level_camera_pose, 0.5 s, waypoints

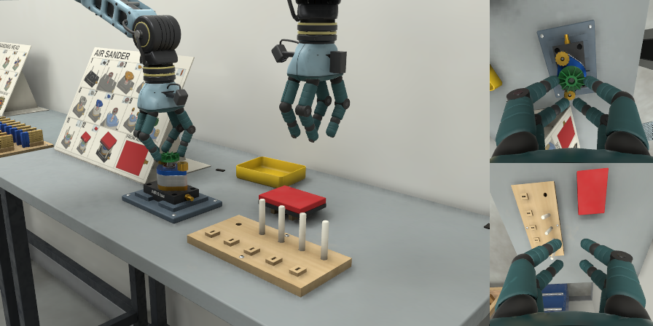R 107 190 805, -1 100 -1, 75 1 66, 26, tips 18 -21 131, 19 21 131, -19 21 131, -19 -21 131. L -158 272 976, 2 100 -2, -82 0 -57, 34, tips 19 25 131, 19 -25 131, -19 -10 127, -19 10 127. Base. Camera 1258, 0 29 96, 100 1 0
R527547451499600499575501566026t500500500i500500500m500500500r500500500 L461568494502600498418500443034t500500500i500500500m500500500r500500500 B500500500

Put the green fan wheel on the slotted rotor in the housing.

R527547451500600499575501566026 L459568493502600499447500415019t500490498i498516495m500501500
